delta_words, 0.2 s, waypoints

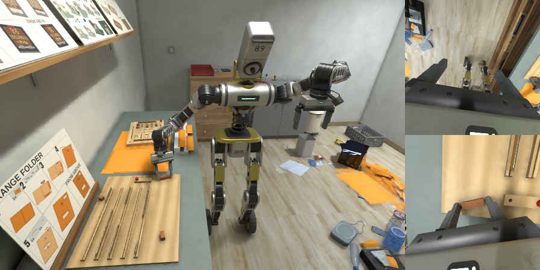R -184 732 899, 13 94 -32, -93 0 -37, 59. L 434 377 779, 0 100 0, -100 0 -8, 110. Base. Camera 1603, 1 48 88, 100 -2 0

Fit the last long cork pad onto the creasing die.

R right 0 tipaway 0 close 20 L left 1 B501500500
